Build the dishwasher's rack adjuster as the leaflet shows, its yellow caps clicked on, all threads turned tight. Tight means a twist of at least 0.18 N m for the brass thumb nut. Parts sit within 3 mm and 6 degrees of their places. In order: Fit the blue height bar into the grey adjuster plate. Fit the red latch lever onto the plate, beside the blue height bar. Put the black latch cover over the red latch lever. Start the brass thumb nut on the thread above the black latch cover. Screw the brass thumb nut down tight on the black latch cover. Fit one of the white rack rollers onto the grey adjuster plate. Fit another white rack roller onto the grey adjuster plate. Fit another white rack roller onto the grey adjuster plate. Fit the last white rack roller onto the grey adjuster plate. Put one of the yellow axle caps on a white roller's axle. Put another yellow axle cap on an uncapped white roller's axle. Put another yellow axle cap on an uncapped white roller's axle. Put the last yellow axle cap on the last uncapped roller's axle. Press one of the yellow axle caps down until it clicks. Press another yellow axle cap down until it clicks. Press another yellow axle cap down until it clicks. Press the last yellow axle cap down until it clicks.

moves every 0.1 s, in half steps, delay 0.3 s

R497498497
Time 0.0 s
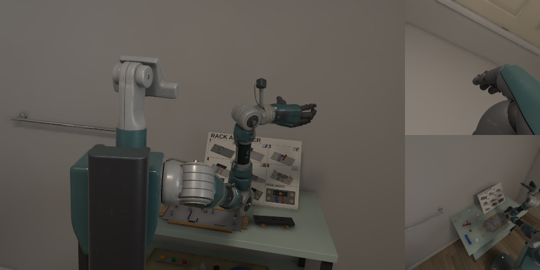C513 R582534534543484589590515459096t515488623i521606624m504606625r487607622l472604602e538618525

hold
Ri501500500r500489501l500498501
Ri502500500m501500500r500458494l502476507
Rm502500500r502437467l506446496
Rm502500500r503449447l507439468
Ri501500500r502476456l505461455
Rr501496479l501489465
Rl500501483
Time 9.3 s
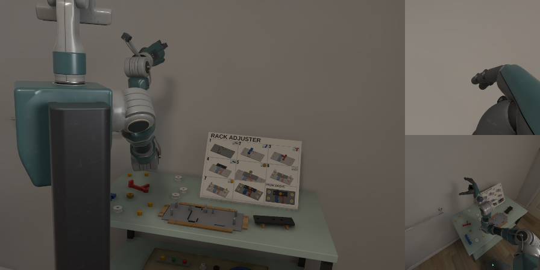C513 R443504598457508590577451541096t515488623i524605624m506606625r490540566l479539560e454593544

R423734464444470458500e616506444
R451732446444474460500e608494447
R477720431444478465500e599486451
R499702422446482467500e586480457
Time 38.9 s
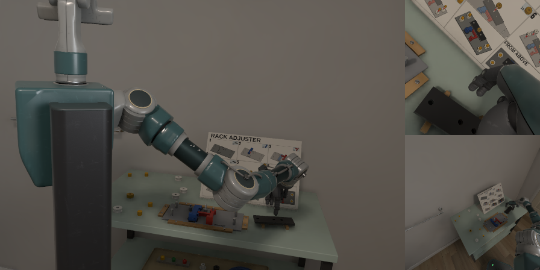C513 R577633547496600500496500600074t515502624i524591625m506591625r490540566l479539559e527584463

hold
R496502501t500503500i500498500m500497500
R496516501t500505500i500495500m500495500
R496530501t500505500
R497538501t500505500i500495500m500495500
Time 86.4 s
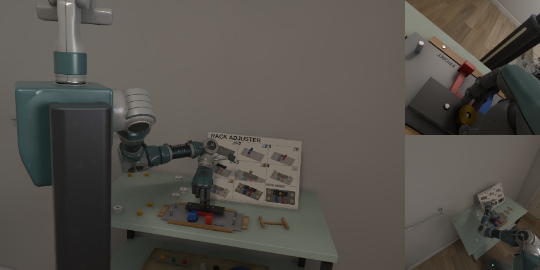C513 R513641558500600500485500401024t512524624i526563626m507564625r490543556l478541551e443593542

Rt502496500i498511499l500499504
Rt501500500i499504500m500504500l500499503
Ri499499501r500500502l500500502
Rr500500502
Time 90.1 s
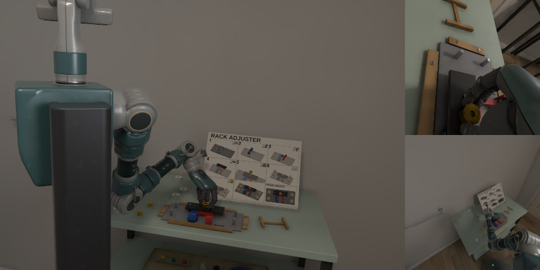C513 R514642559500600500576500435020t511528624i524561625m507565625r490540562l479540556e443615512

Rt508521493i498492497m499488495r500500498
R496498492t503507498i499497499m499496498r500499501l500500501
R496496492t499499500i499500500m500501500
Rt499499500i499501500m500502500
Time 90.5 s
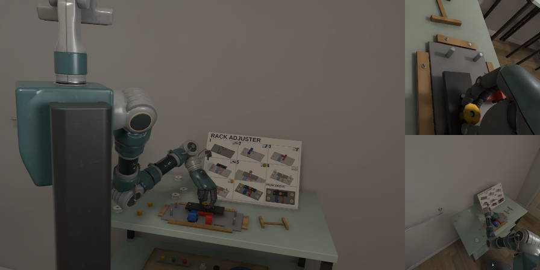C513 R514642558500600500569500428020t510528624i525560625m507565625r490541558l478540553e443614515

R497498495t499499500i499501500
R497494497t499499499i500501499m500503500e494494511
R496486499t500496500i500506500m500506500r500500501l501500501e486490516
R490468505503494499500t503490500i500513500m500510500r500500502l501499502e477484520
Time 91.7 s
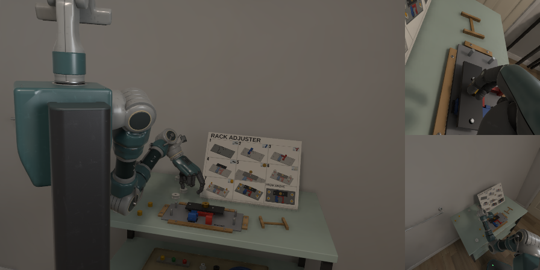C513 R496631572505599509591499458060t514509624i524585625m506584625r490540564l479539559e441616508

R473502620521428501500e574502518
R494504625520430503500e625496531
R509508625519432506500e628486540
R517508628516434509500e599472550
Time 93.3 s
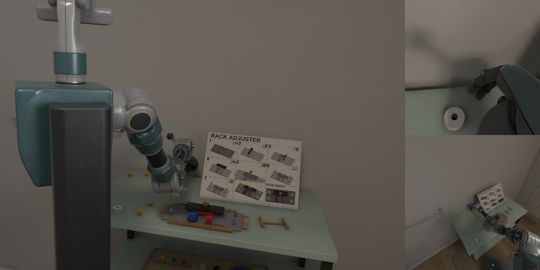C513 R486640642467590528564500577061t514509624i524585625m506584625r490540566l479539559e477605527

R482534509t500505500i500495500m500495500
R484532510t500505500i500495500m500495500
R487524506t500504500i500495500m500495500
R492516504t500504500i500495500m500495500
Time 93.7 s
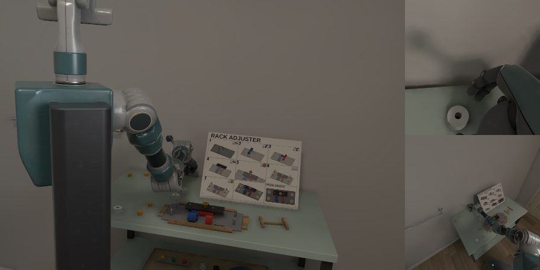C513 R484643644467590528564500577054t515512624i524581625m506581625r490540566l479539559e476605528

R496506501t500504500i500495500m500495500
Rt500504500i500495500m500495500
Rt500504500i500496500m500495500
Rt500504500i500496500m500495500
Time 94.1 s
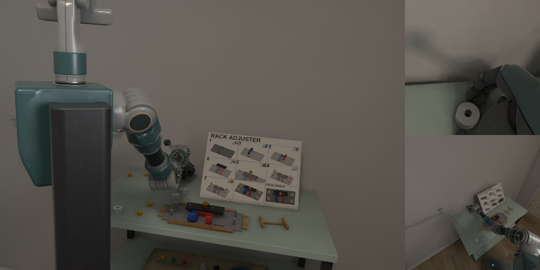C513 R482648646467590528564500577043t515517624i523575625m506575625r490540566l479539559e474604530

Rt500504500i500496500m500495500
Rt500504500i500496500m500495500
Rt500504500i500496500m500495500
Rt500499500i500495500m499500500
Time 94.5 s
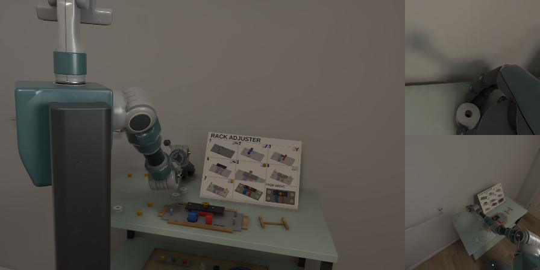C513 R482648646467590528564499577033t515522624i523570625m507570625r490540566l479539559e473604530

Rt500504499i500499499m499499499
Rt500507499i500499499m499498499r500500497l500500498
Rl501500497
Ri499497500m500497500r500500497
Rr500500497l501501497
R499498496r500500497
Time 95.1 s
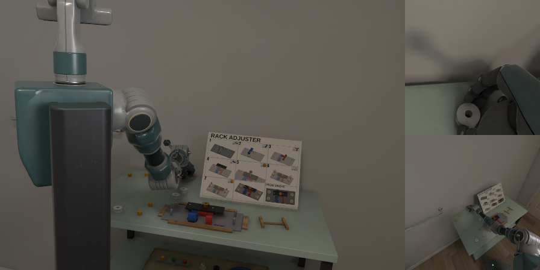C513 R482648646467590528564499577029t515524624i524567625m506568625r490540564l479539558e473604530

R500474494
R498446487i500497499r500501498l500501499
R496426454502502501500t500504499i500498499m500498499
R492428411502506501500r499501500
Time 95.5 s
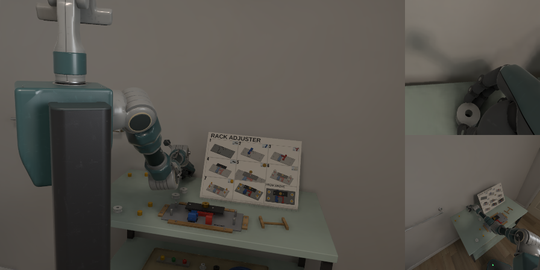C513 R482648646467590528564499577029t515524624i523567626m506568625r490540561l479540555e473604530

R488446378499506502500
R486466365499506502500
R489486362499508502500t500505499i500497500
R495494361500508500500t500506499r500500499
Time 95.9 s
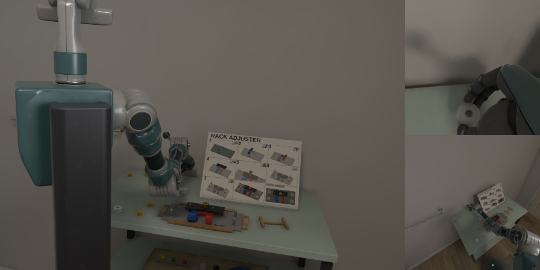C513 R481634634468590530566499575029t515524624i524567625m506567625r490541560l479541554e475612517

R514498363500508500500m500497499e512526382
R536498367497508501500e538512380
R561500375497508501500e562494382
R578500385499508502500e559484387
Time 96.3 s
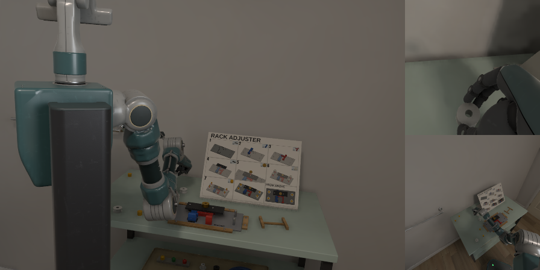C513 R479631609469590531570499572029t515524624i524567625m506568625r490541560l479541554e474619499

R597502399499508502500e571470393
R605502411500508500500t501505499i499498499m500498500e576458403
R616500425498508499500t501504499e567456419
R619502434500508500500e547460434
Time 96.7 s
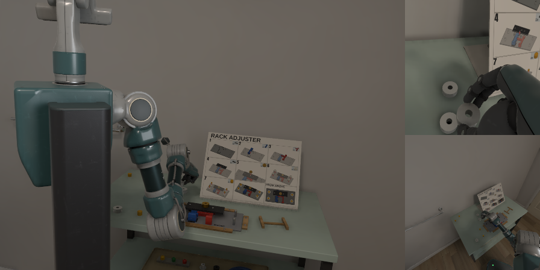C513 R490631584471590533574499568028t515524624i524567626m506567625r490541559l479541554e483619474

R623504440500508500500r500500501
R623504442498508499500
R620506443498508499500
R612510449500508500500t500505499
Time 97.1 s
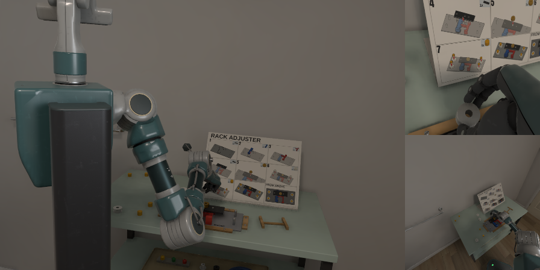C513 R513631567472590534577500563029t515524624i523567625m506567625r490541559l479541554e496611456

R587514459500506500500t500506499m500497499r500501499
R559518473501504498500
R529514489i500497499
R509506497t500504500i500498500m500498500
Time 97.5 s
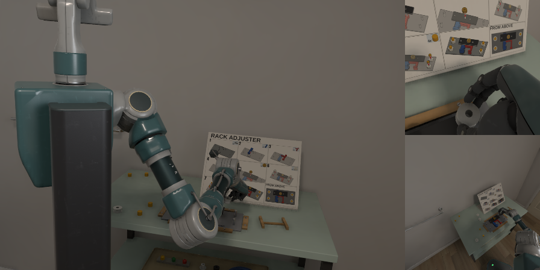C513 R538632555474590535581500559029t515524624i523567625m506567625r490541560l479541554e502604446

hold
Rm500498499r500500501
R496500501
hold
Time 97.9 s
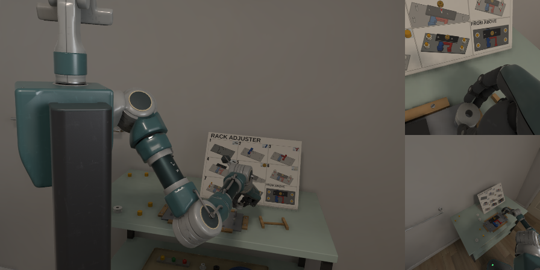C513 R546634552475590536582499558029t515524624i524567625m506567625r490542560l479541554e504602445

R495500503
R494500504
hold
R496500501
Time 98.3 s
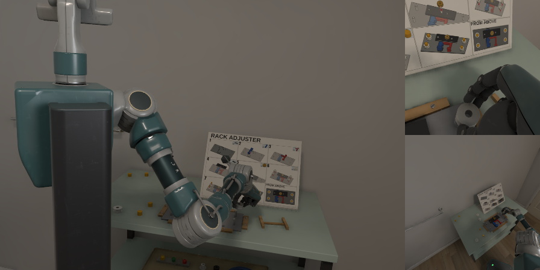C513 R546634552475590536582499558029t515524625i524567625m506567625r490542560l479541554e504602445

hold
hold
R491508510497500497500
R484518516496498492500
R485516514
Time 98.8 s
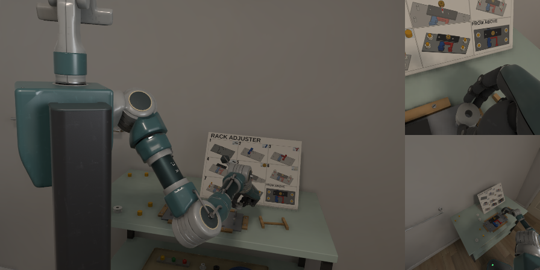C513 R546634552475590536582499558029t515524625i524567625m506567625r490542560l479541554e503602445

R492508504
R496506501
R498508499
R497508501
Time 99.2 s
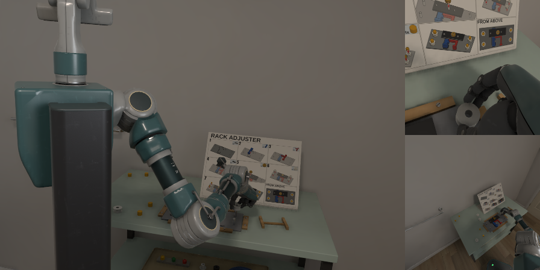C513 R544637554478591534581498558029t515524625i524567625m506567625r490542560l479541554e503603447

R497506501
hold
hold
R498500499
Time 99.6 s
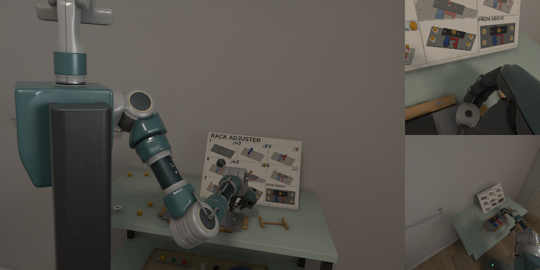C513 R544639554478591535581498558029t515524625i524567625m506567625r490542560l479541554e502604447

hold
hold
hold
R498498499
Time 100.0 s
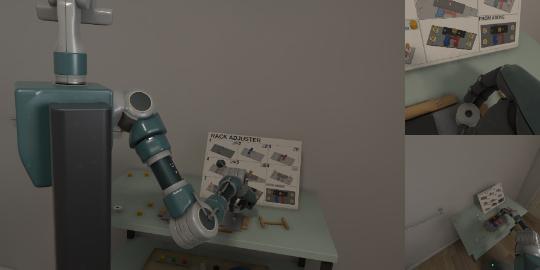C513 R544639554478591535581498558029t515524625i524567625m506567625r490542560l479541554e502604447

R500498500
hold
R498498499
R498498499
hold
R497508501t500502500i500499500m500499500
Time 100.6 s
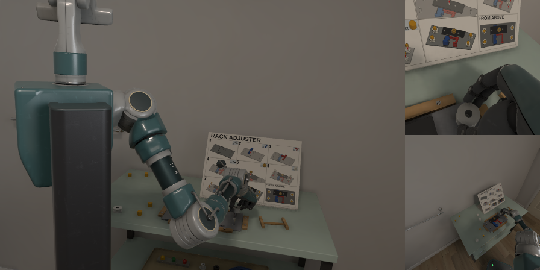C513 R544639554478591535581498558029t515524625i524567625m506567625r490542560l479541554e502604447

R496526501t499500500i500500501m500499500
R496530501t500499500i500501500m500501500
R498518499t500498500i500502500m500502500
R498504499t500498500i500503500m500503500
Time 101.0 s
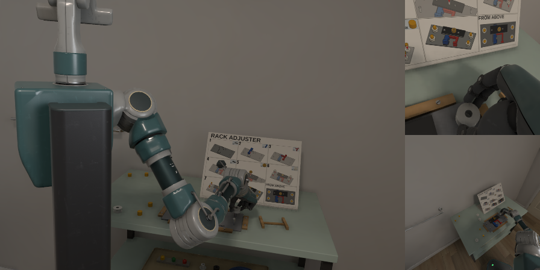C513 R544640554478591534581498558030t515523625i524567626m506568625r490542560l479541554e502604447

R498496499t500497500i500503500m500503500
R494480500t500493500i500509500m500508500r500500502l500500502
R487458500502496501500t500488500i500513500m500513500r500498503
R464444501505486504500i500512500m500512500r500498503
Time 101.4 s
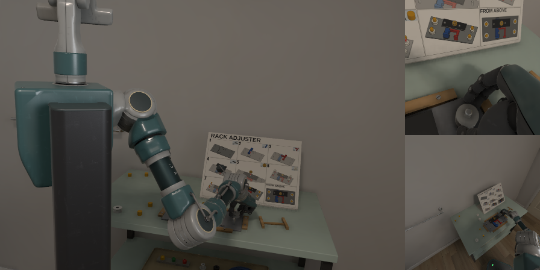C513 R544644554478591535581498558034t515521625i524570626m506570625r490542560l479541554e501605447

R427442499510474509500r500499503l500500502
R395456499513464513500i500503499
R376476499515456518500r500500502
R371490501515454520500l500499501
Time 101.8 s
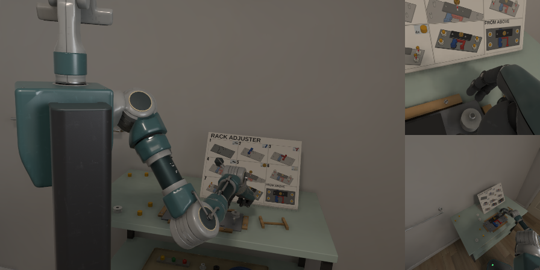C513 R539635554474590535577498563058t515510625i524583626m506583626r490540563l479541556e502603445

R368498503511454518500
R368500505508452515500
R366502504505452510500l500500501
R366502504501452504500t500501500
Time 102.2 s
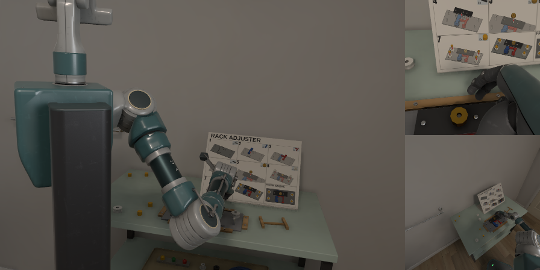C513 R514630555454582533555498583061t515509625i524585625m506584625r490540566l478540558e503599439

R363502505498454499500l501500501
R363502505497454495500l501499501
R363504505499454489500
R364504503501454484500
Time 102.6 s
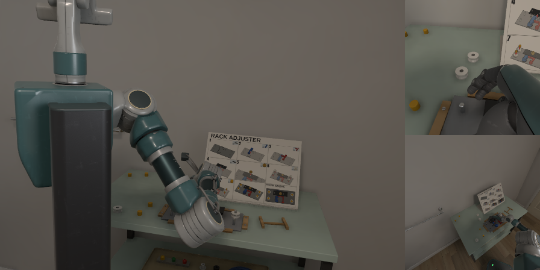C513 R486631555441579516524498597061t515509625i524585625m506584625r490540566l478540559e505598441

R362506503502454482500
R371510501502458482500
R384514500501464484500
R408522497503472486500
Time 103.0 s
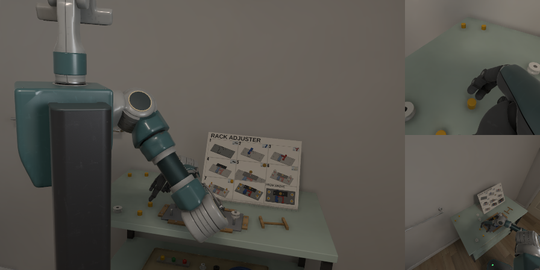C513 R455632556448585495488499599060t515509625i524585625m506584625r490540566l479539560e509603457

R432530494503482492500
R458526492503490497500
R481512494
R497502497500500500500
